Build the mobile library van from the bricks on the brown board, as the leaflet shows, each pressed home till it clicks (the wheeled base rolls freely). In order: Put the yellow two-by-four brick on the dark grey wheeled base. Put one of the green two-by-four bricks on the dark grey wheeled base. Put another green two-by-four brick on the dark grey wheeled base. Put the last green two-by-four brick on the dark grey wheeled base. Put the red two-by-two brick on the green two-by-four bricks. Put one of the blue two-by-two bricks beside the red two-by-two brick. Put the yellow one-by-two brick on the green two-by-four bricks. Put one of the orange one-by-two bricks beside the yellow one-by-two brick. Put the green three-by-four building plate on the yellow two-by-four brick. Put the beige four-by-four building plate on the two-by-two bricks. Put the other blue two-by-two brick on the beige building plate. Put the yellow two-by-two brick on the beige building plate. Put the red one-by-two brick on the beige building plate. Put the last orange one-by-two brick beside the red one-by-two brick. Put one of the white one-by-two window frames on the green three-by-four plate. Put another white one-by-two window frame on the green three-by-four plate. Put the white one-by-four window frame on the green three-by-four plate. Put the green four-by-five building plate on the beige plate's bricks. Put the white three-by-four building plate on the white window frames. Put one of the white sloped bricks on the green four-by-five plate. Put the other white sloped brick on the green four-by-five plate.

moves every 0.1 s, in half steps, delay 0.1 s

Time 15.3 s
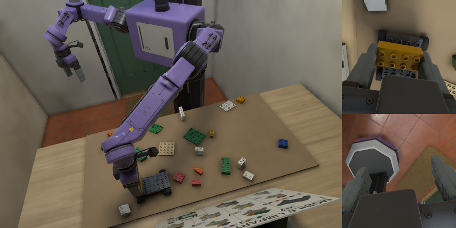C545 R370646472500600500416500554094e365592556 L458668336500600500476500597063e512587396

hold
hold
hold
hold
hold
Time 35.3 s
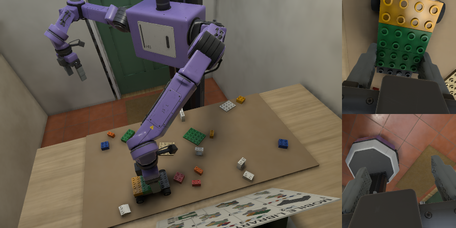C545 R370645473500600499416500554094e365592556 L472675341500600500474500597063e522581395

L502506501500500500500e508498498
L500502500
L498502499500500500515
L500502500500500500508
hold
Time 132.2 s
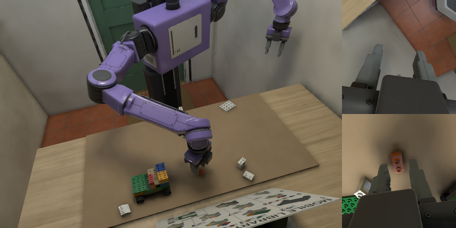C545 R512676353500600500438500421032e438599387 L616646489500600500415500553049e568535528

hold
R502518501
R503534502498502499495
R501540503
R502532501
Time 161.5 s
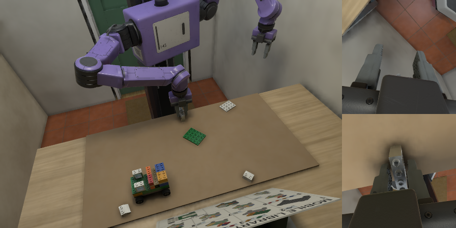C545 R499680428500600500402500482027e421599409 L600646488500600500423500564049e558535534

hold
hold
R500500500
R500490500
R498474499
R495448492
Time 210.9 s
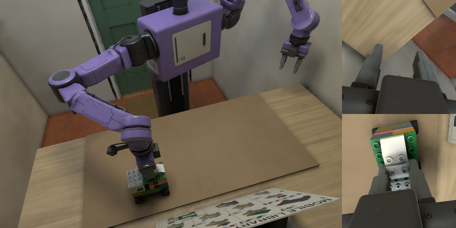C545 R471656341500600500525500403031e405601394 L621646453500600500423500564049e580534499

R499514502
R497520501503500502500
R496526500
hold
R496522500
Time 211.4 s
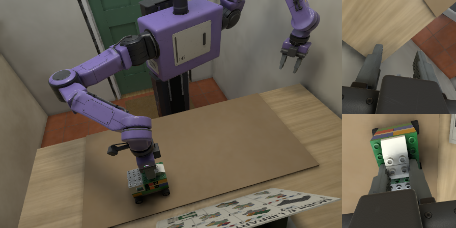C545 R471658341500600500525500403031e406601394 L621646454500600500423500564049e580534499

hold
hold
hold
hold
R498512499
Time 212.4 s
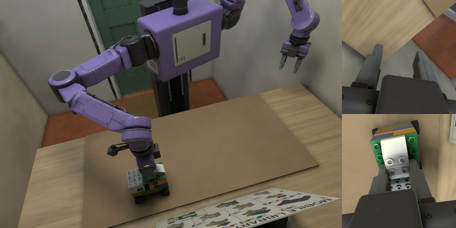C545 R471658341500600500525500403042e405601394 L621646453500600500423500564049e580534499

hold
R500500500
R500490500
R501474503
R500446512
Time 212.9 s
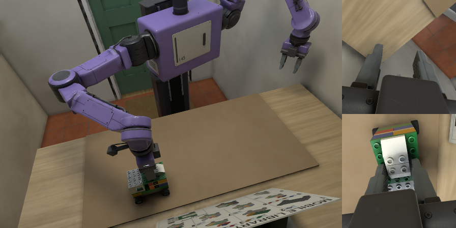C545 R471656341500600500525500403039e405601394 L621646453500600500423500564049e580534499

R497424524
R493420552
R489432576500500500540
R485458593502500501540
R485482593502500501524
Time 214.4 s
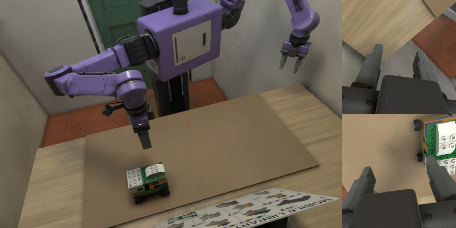C545 R468639365500600500525500403080e396603405 L621646454500600500423500564049e580534499

hold
hold
hold
hold
hold
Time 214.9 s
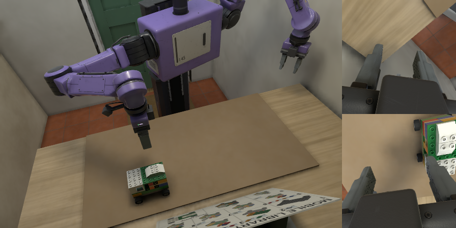C545 R468639365500600500525500403080e396603405 L621646454500600500423500564049e580534499

done
